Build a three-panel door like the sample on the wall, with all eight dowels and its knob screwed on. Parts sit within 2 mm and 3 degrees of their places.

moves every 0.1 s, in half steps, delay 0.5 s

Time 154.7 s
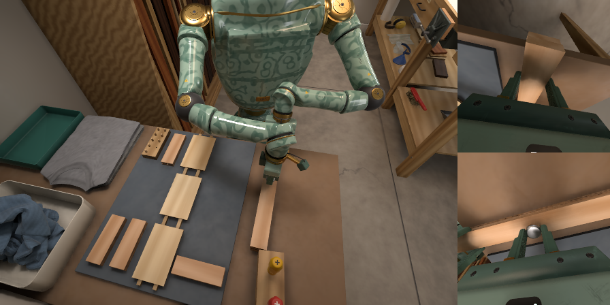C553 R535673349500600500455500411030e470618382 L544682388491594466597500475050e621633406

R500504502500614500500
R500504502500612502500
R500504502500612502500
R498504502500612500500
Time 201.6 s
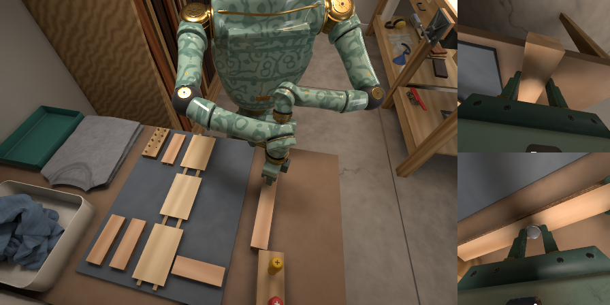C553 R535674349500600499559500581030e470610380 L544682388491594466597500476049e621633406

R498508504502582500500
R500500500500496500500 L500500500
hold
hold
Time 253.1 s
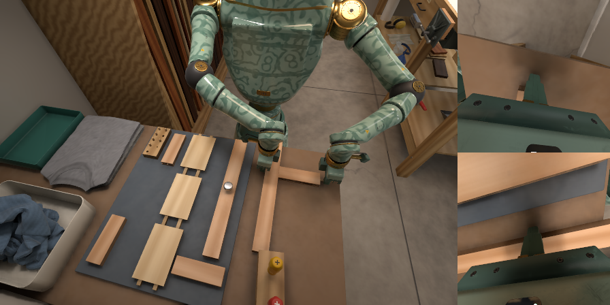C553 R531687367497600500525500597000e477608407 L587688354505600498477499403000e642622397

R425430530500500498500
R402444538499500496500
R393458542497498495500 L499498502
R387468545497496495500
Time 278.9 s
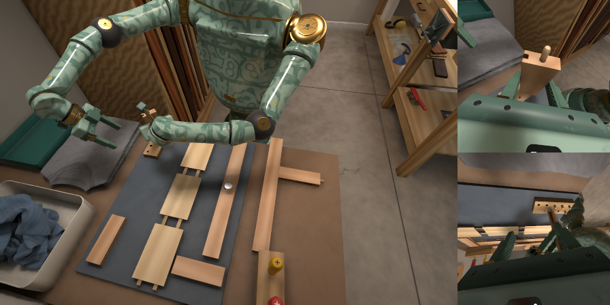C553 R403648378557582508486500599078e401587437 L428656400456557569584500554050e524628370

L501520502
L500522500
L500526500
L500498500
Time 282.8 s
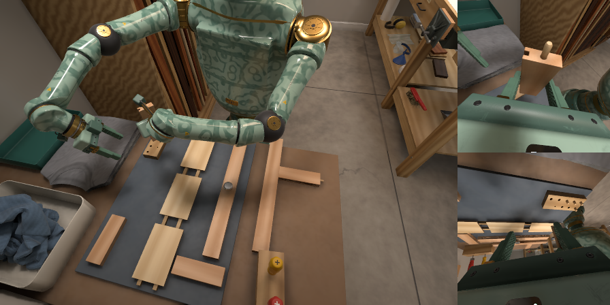C553 R411648362556582513478500598078e406587418 L434641386451558565580500560050e533620359

B518512535
B516511530
B513509525
B510507519
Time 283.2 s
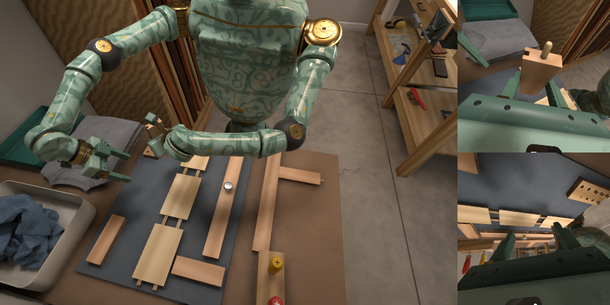C553 R425648340554582519467500594078e414587395 L445641366444558559573500569050e547620351

B507504512
hold
hold
hold
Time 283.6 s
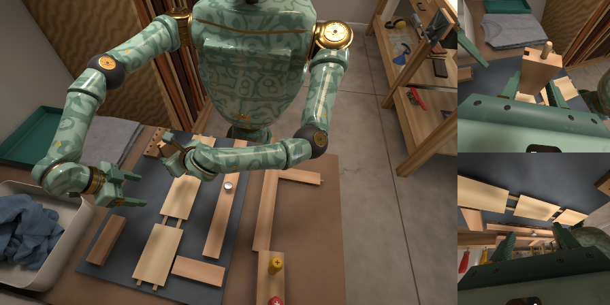C553 R438648324552582524459500591078e420587381 L456641352439558554567500575050e556620346

hold
hold
hold
hold
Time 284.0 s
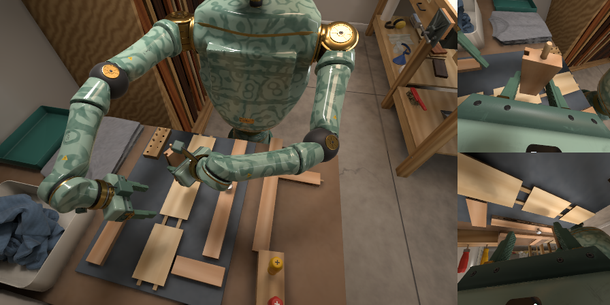C553 R444648317551582526455499589078e424587374 L460641346437558552564500577050e561620344

L507474496489506507500
L514452491473512516500
L528440479451520528500
L542442470435530538500
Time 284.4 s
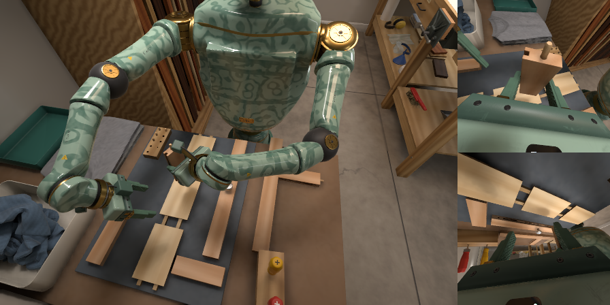C553 R444648317551582526455500590078e424587374 L460641346437558552564500577050e561620344

L555448461425534540500
L560458457421536541500
L567468454419536539500
R502498501498498499500 L573472450418536535500e562532512
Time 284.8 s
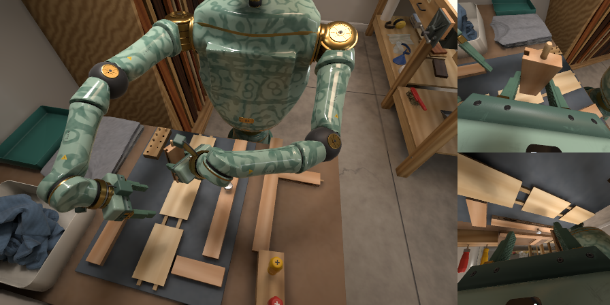C553 R443648318551582526456500590078e424587374 L462635345435560548567515572050e565618342

R514488499487492495500 L578478447417534531500
R525480494473486488460 L582484446416534530500
R539480491454484480460 L590488446418534525500
R553486488440484473460 L596494445419532523500
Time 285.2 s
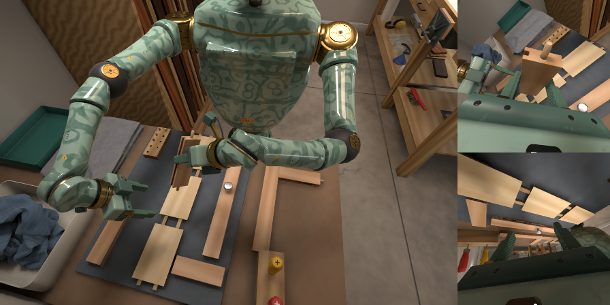C553 R444648318551582526456500590078e424587374 L473625336427561530568566531050e578620342

R560488484433490468463 L598502443422530518500e558536536
R562492484435498468500 L602508442425528513500e552532537
R561492482441508466500 L608516442431528506500e551522533
R560492482445516467500 L612522443438526500500e548512530
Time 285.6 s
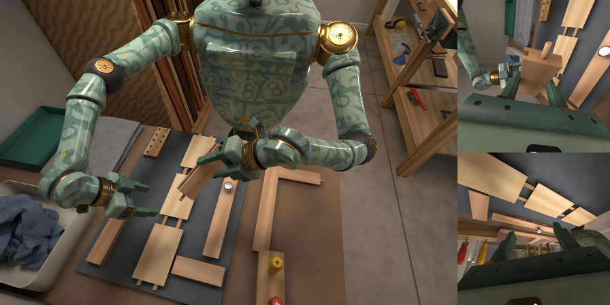C553 R447646317555582519450514585046e416584379 L490621325418556514550581469050e593627347

R556496485452524472500 L613532445445524494500e543506525
R552498486459530474500 L611540446453522490500e537500520
R548500485467532475500 L610550450461520484500e532494515
R544502486474534477500 L610558452467520481500
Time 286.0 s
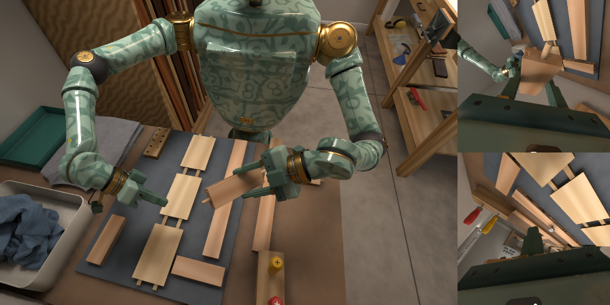C553 R460644313571569487453560565000e403590390 L512621313413550502529553421050e605633354

R542502488479536482500 L605568457474522477500
R540504489484536485500 L600578461482522475500
R539506489489536488500 L592590464488522474500
R537506490493536489500 L584600470492522473500
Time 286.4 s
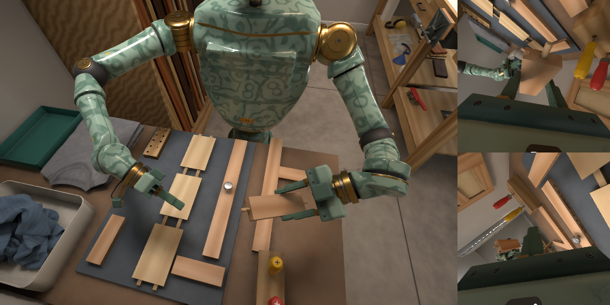C553 R471643310577545455477585547000e398601398 L535628301416553497515518403050e613634359

R535506490498536492500 L573608477496522474500
R533510490501536496500 L561614482499520476500
R535514490506540499500 L544616488501518479500
R539518491510542500500 L529612493502514483500
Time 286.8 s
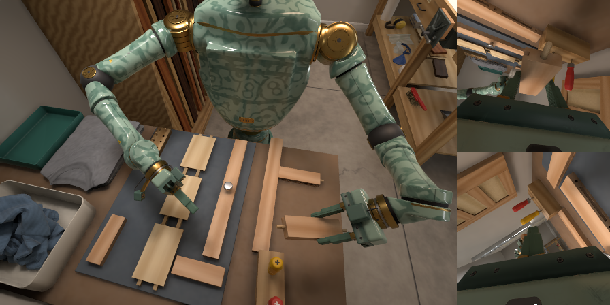C553 R480644307567529432499592538000e400604396 L557643292425566499500499400050e616630358

R541520491515542503500 L516596498502510489500
R543524492522542505500e577510443 L508576500500508492500
R546528494527540510500e589504442 L502544501
R548532495534536513500e598502445 L498516500502500498500
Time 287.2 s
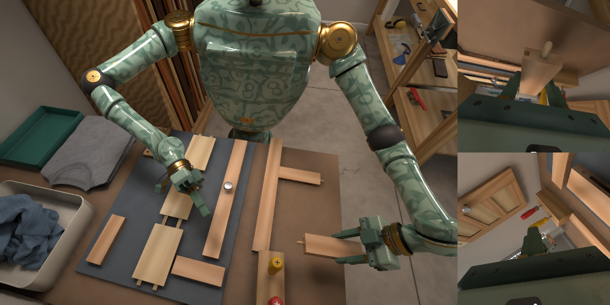C553 R487646304549525417513592536000e408602387 L572666287437578508483497401050e610629354

R549536497539532516500e604498451
R549544499543530519500
R549554499549522524500
R546566504551514523500
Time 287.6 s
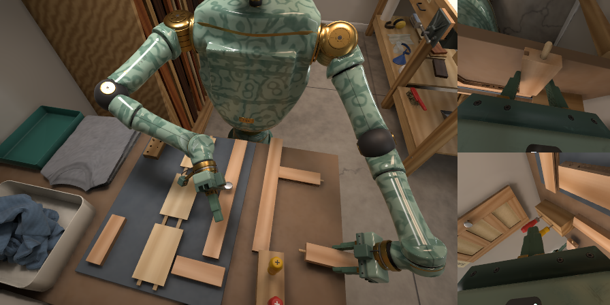C553 R496650302522537410523588542000e423604376 L575684287444582513475499403050e603629351

R534562505539508518500
R520556506525504511500
R507532504 L499498502
hold
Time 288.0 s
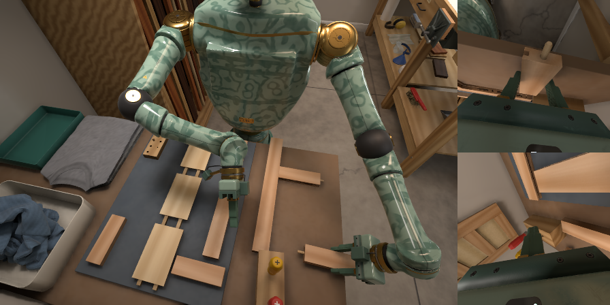C553 R506659301497562422524576560000e445604367 L575685286444582514476500403050e603629350

hold
R500498500
hold
hold
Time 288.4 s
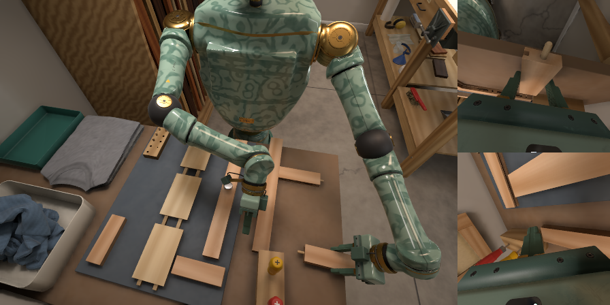C553 R512672302485579440519562576000e459608366 L575685286444582514476500403050e603629350

hold
R508516498 L484498504498498498500
R516532496 L467498508497496497500
R512542499 L449500512
R504542501 L442498513
R499544502 L443500513
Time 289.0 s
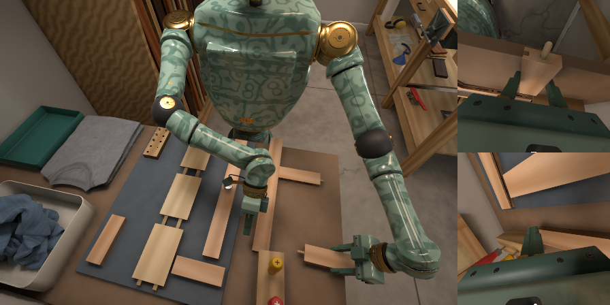C553 R512672302485579440519562576000e458608366 L575685287444582514476500403050e603629350

R498538500 L454502513
R500524502 L463504510
L469504509
L481502504
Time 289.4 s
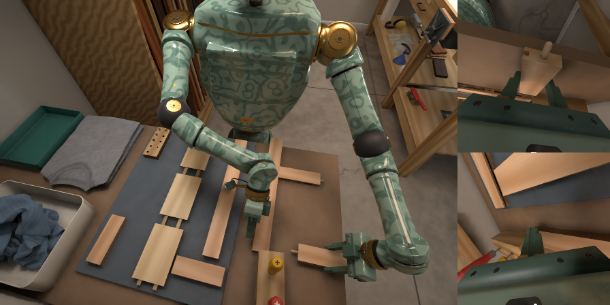C553 R515679301485579440519562576000e463613367 L567686288446583512478499403050e602634354

hold
hold
hold
hold
